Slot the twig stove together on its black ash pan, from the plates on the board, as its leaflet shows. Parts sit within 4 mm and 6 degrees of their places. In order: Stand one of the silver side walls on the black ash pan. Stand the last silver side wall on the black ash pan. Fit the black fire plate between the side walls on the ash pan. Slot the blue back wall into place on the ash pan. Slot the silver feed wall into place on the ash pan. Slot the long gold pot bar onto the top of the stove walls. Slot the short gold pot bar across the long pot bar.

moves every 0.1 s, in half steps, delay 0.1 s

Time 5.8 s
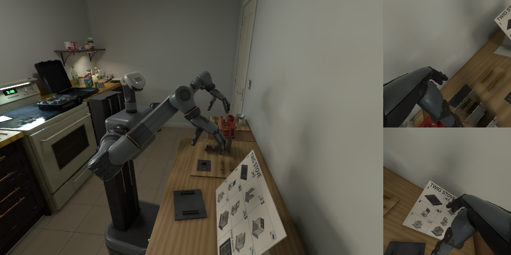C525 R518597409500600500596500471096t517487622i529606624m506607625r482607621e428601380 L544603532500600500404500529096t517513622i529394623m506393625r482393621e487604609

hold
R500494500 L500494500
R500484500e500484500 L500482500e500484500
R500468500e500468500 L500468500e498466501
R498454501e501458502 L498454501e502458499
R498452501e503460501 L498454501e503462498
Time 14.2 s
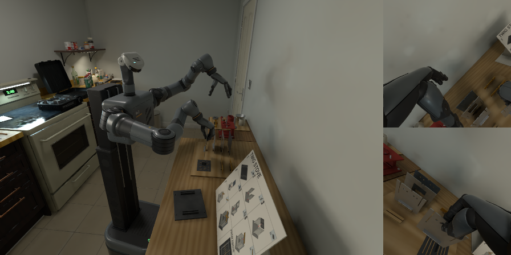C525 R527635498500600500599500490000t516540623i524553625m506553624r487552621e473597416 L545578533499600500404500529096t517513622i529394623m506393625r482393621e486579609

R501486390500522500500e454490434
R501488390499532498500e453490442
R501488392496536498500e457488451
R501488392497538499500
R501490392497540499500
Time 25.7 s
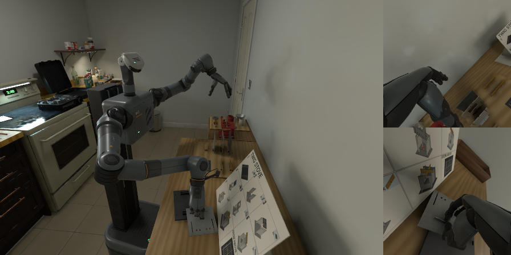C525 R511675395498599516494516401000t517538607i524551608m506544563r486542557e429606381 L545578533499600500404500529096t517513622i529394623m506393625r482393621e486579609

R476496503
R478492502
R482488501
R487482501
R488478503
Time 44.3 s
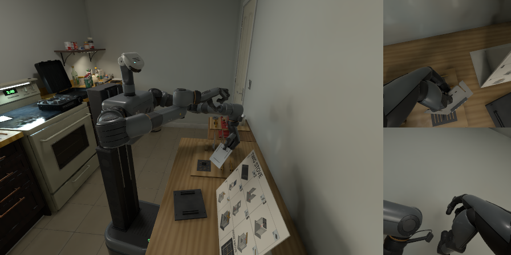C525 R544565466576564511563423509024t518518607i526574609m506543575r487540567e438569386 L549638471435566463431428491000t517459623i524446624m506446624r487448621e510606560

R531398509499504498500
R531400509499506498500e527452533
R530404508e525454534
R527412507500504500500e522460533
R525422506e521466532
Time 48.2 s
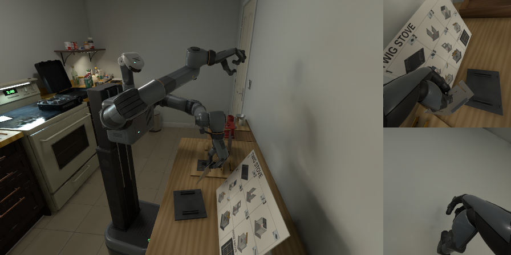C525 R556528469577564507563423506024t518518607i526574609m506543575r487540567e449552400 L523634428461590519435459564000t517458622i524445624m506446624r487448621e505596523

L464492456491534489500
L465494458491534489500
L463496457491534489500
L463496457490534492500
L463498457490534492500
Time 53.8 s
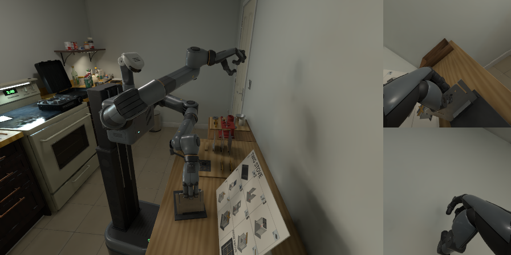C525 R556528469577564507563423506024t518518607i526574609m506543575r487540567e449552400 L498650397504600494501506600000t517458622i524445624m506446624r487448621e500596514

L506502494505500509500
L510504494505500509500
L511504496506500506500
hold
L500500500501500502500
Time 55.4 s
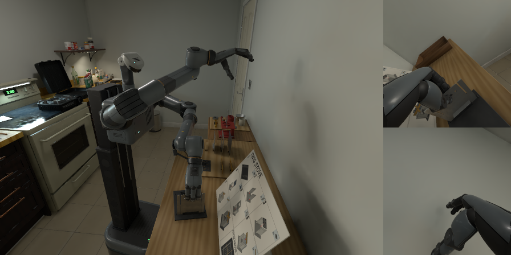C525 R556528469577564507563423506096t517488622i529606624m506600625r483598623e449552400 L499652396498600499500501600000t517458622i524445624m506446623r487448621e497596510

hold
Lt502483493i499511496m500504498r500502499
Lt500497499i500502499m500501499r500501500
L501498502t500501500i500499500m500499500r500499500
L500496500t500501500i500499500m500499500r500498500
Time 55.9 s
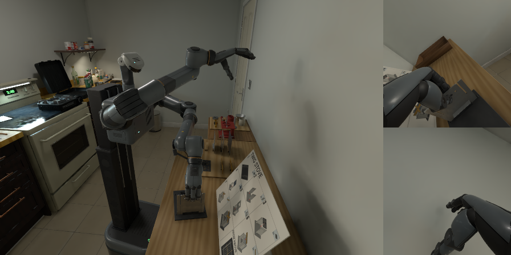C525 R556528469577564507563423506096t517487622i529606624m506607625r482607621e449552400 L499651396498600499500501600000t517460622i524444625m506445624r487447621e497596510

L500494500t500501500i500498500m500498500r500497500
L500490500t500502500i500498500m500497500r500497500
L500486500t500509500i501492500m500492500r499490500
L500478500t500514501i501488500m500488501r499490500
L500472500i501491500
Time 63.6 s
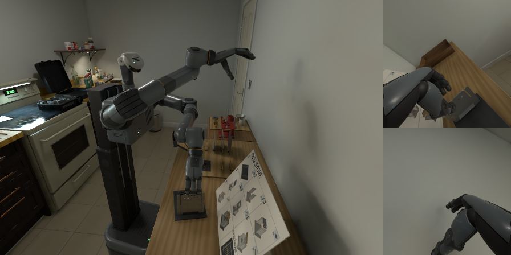C525 R556528469577564507563423506094t517493623i529602625m506604625r482604621e449552400 L500641396498600499500501600028t517476623i525431625m506431625r485430621e498590511

Rt500512500i499488500m500488500r501489500 L531466540
Rt500511500i499489500m500488500r501489500 L546464561500498500500
Rt500514500i499489500m500488500r501489500 L553464578500496500500
Rt500516500i499489500m500488500r501489500 L557466587501490502500e538484587
Ri499489500m500488500r501489500 L557468592501482502500e532480593
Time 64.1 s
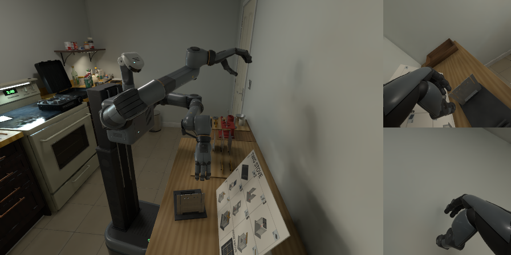C525 R556528469577564507563423506048t517518624i527582625m506583625r484584621e449552400 L512631413498600499497501600028t517476623i525431625m506431625r485430621e507587528

Rt500503500i499488500m500488500r501488500 L554470594501476502500e526482594
Rt500501500i499495500m500493500r501488500 L552474595501470502500e519484594
Rt500502500i499494500m500495500r500494500 L553474596500468500500e512480593
Rt500502499i500497499m500499499r500496500 L551478597502468499500
Rt501512497i499492498m500496499 L550478598503468501500
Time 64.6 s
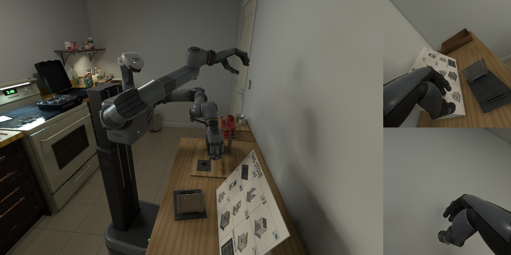C525 R556528469577563507563423506031t517524624i526570625m506571625r485571621e449552400 L527624439498600498470502595028t517476623i525431625m506431625r485430621e512582554

Rt500501500i500498500m500499500 L547478598501466502500
Rt501507499i500496500m500497500 L547478598500466500500
Rt499495502i500502501m500500501 L547478598502468499500
Rt500496501 L546478601503468501500e478482576
L545480599501468502500e473478575
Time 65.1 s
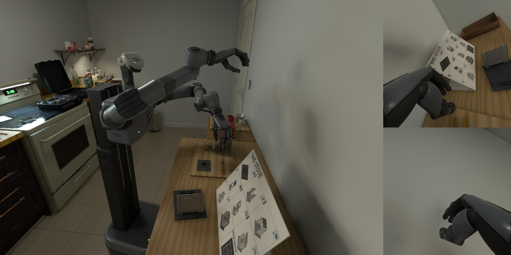C525 R556528469577563507563423506024t517528623i525567624m506569625r485570621e449552400 L538618463499600497445502583028t517476623i525431625m506431625r485430621e509580572

R500508504t500498500 L545480599500468500500
R502516511i500501500 L544480600500468500500
R502534520499500503500 L545478602502468499500
R505552527501502506500 L545480602503468501500
R506570538503502512500 L545480599501466502500
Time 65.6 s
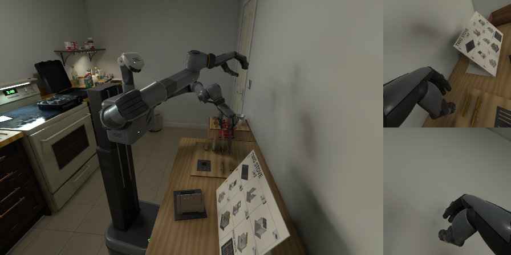C525 R557533472576565507564424506028t517525624i526569625m506569625r485570621e450553400 L550613490500600497422502563028t517476623i525431625m506431625r485430621e501576591

R505582548501502518500e526508520 L544480600500466500500e462482546
R503588552502502522500e528504523 L544478600500468500500e461482540
R500590554504502523500e531508528 L542478601500468500500e465484535
R496590556504502523500e534510529 L544478600502468499500e468488528
R496590556504504526500e534512533 L545478599502468499500e472490526
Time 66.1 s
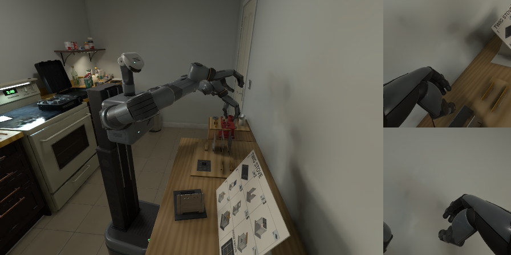C525 R557556486564577507577436503028t517525624i526569625m506569625r485570621e458556406 L562607517500600497407501536028t517476623i525431625m506431625r485430621e490572603

R494588557504504526500e536512537 L547478598500468500500e475490520
R491588559505502525500e534514538 L546478596500472500500
R488586561505502525500e533516539 L541478587502478499500
R485584560505502525500e532518542 L537482578503486501500
R484584559504502523500e530520543 L533486562500492500500
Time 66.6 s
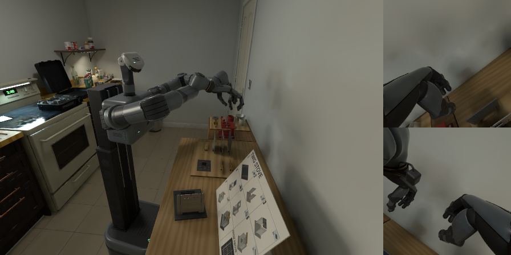C525 R554583503542590510591458498028t517525624i526569625m506569625r485570621e469561418 L575601544501600497401501511028t517476623i525431625m506431625r485430621e483570609

R484586559504502523500e530524543 L526490547
R482586560507504524500e528526544 L517496529
R481586558507504524500e527528545 L512500516
R482588555507502524500e524530544 L504502507
R482588552507502524500
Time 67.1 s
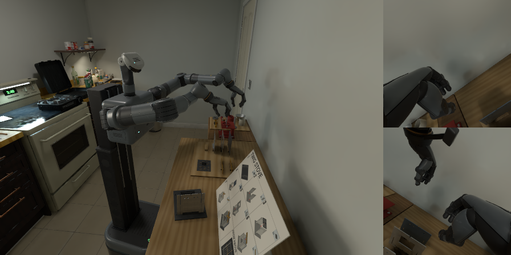C525 R549604518524596514597477494028t517525624i526569625m506569625r485570621e475567427 L580600552501600497400501510028t517476623i525431625m506431625r485430621e483570609

R484590551507502524500
R486590550506502522500
R489584544506502517500
R491572536505502513500e510534532
R492560526505502509500e507522526
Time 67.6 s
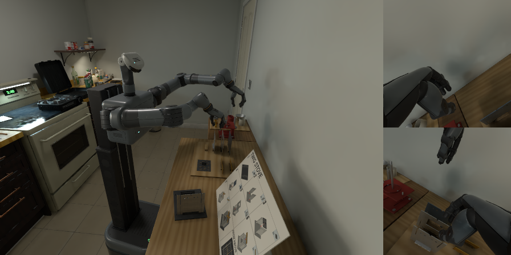C525 R545630532504598520600498491028t517525624i526569625m506569625r485570621e480579440 L580600552501600497400501510028t517476623i525431625m506431625r485430621e482570609

R493546520e504520519
R496532512501500502500
R497520507
hold
hold
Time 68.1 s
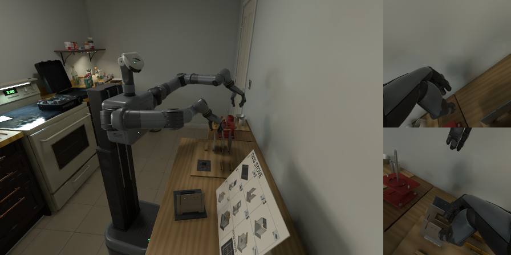C525 R543638535502598521600500490028t517525624i526569625m506569625r485570621e481583443 L580600552501600497400501510028t517476623i525431625m506431625r485430621e482570609

hold
hold
R500510500t500503500i500497500m500496500r500496500
R501524502t500505500i500495500m500494500r501494500
R501540502
R501546502t500504500i500495500m500494500r501494500
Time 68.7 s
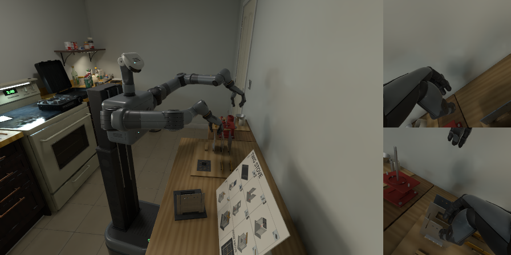C525 R544641535502598521600500490021t517528624i525566625m506565625r486565621e481584443 L580600552501600497400501510028t517476623i525431625m506431625r485430621e483570609

R500540500t500504500i500495500m500494500r501494500
R500524500t500504500i500495500m500494500r501494500
R500510500499500498500t500504500i499495500m500494499r501494499
Rt500504500i499495500m500494499r501494499
Rt500504500i499494500m500494500r501494500
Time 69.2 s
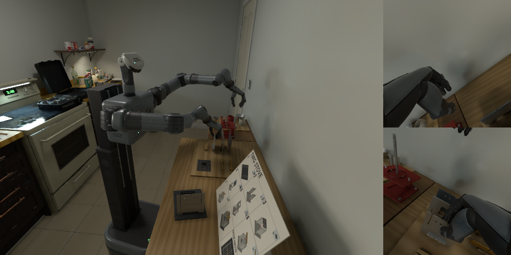C525 R544649536502598520600500490008t517533624i525559625m506557625r487557621e481589444 L580600552501600497400501510028t517476623i525431625m506431625r485430621e483570609

Rt500505500i499494500m500495500
Rt500505500i500495500m500497500
Rt500505498i500496498m500498499r500496500
Rt502517493i499491495m500495497r500496498
Rt503527487i499486493m500492495r500494497
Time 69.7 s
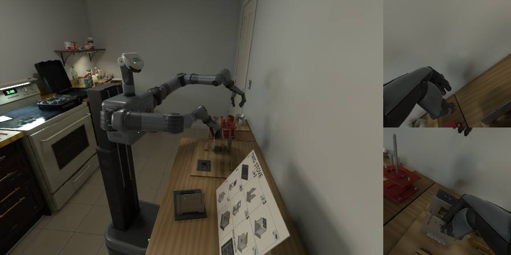C525 R544649536502598520600499490000t517537624i524552624m506552625r487552622e481589444 L580600552501600497400501510028t517476623i525431625m506431625r485430621e482570609

Rt504530485i499485493m500491495r501494497
Rm500491495r500495498
hold
Rr500494497
hold
hold
R497498499
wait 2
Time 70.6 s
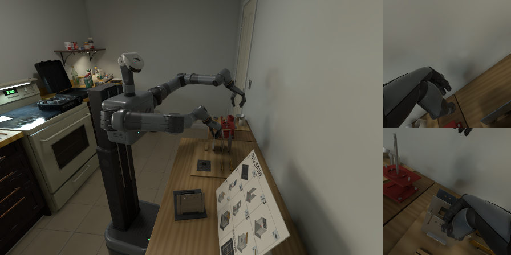C525 R544649536502598520600499491000t517539623i524551624m506552624r487551621e481589444 L580600552501600497400501510028t517476623i525431625m506431625r485430621e483570609

hold
R499488498
R499476498
R499456498e500474496
R501438495500498500500e498464489
R507422480500490500500e495462473
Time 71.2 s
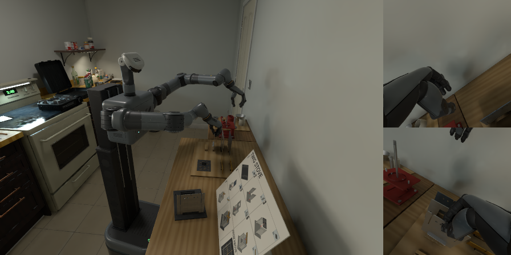C525 R544643535503598521600499491000t517539623i524552624m506551624r487550620e481587444 L580600552501600497400501510028t517476623i525431625m506431625r485430621e483570609

R512420462500482500500e491466454
R515432444500472500500e485470437
R514446431501466497500e480478423
R508458423501464497500e475488419
R501468420500462500500e470490422
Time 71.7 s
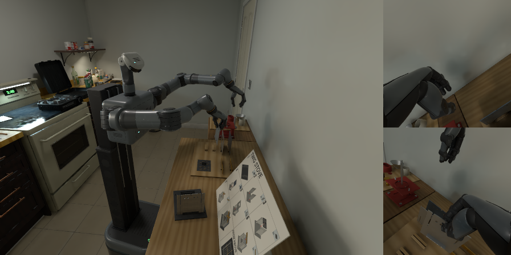C525 R547625522499598521599498514000t517539622i524552624m506551624r487549620e478578430 L580600552501600497400501510028t517476623i525431625m506431625r485430621e482570609

R494478420500462500500e467498426
R487484419501462497500e463502427
R478492420501464497500e457500428
R473496420502464499500
R468498423502462499500
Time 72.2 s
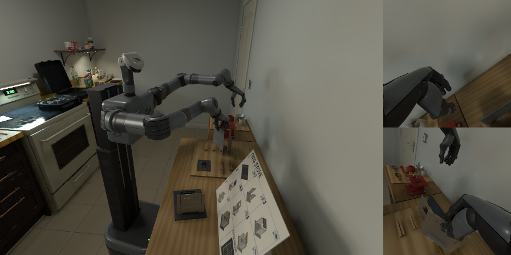C525 R544621500494598520588496547000t517539622i524552624m506551624r487549620e469578410 L580600552501600497400501510028t517476623i525431625m506431625r485430621e482570609

R465502426502462499500 L500498500
R460506429500462500500
R458508430500462500500
R454512432500462500500e459514462
R454514432500462500500e462514467
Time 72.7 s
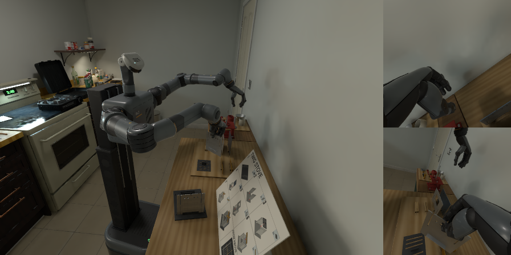C525 R533623481489598518567494574000t517539622i524552624m506551624r487549620e457582395 L580600552501600497401501510028t517476623i525431625m506431625r485430621e483570609

R453514433502462499500e461516470
R451518434502462499500
R451520434501462502500
R452520435501462502500
R452522435501462502500t505528487i499483492r500497499
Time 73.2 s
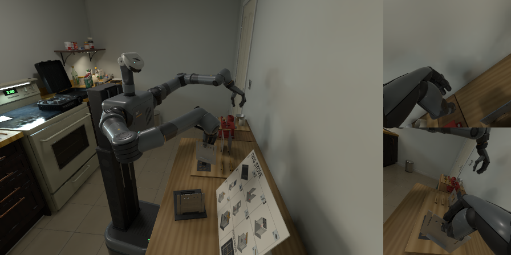C525 R520628462484598515537492592000t517539622i524552624m506551624r487549620e446587387 L580600552501600497400501510028t517476623i525431625m506431625r485430621e483570609

R452524435501462502500
R452524435501460502500e479506489
R452526435501460502500
R453528437501462502500
R453528437501464502500
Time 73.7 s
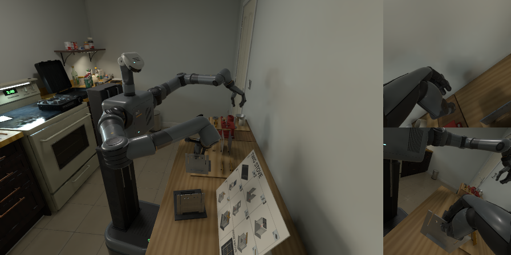C525 R507634445481598510503490599000t517539623i524552624m506551624r487549620e438590383 L580600552501600497400501510028t517476623i525431625m506431625r485430621e483569609

R456528438499468503500
R458528441498474501500
R466526451498482501500
R475522462499490503500
R483518475
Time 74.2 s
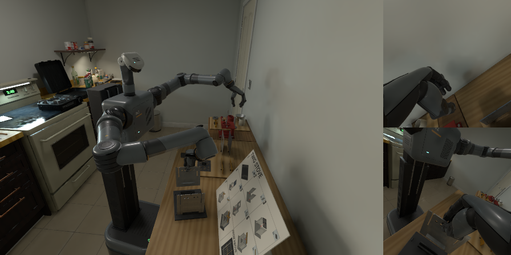C525 R497642430479597506480490597000t517539623i524552624m506551624r487549620e432592381 L580600552501600497400501510028t517476623i525431625m506431625r485430621e483569609

R489512486500498500500
R496504493
hold
hold
hold
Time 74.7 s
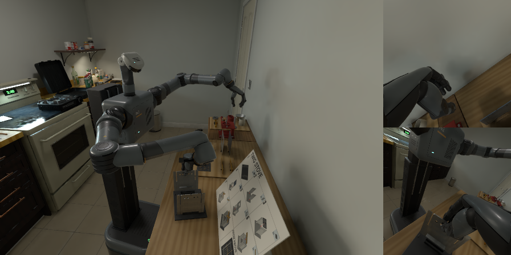C525 R495644427478597506479489597000t517539623i524552624m506551624r487549620e430593380 L580600552501600497400501510028t517476623i525431625m506431625r485430621e483569609

hold
R501500502
hold
hold
hold
R502500499498498497500e503490501
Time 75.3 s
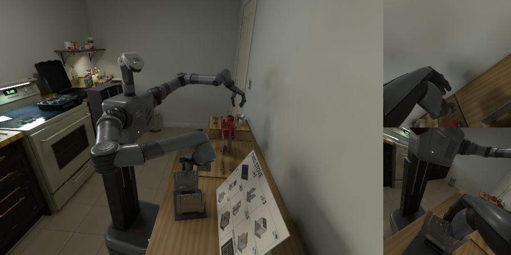C525 R495644427478597506479489597000t517539623i524552624m506551624r487549620e430593380 L580600552501600497400501510028t517476623i525431625m506431625r485430621e483569609

R506502499499498494500
R507502500
R504504500501500497500
R500510500
R500514500
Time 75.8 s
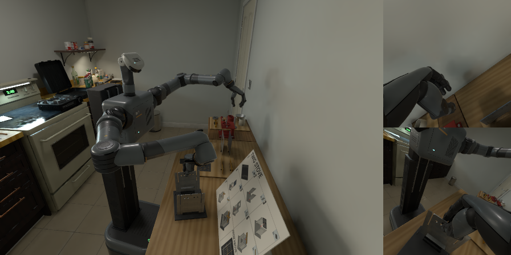C525 R497645427481598505477490597000t517539623i524552624m506551624r487549620e431592380 L580600552501600497400501510028t517476623i525431625m506431625r485430621e483570609

R498514501
R497510499
R494504501497498499500
R495502503
R499502505495500503500
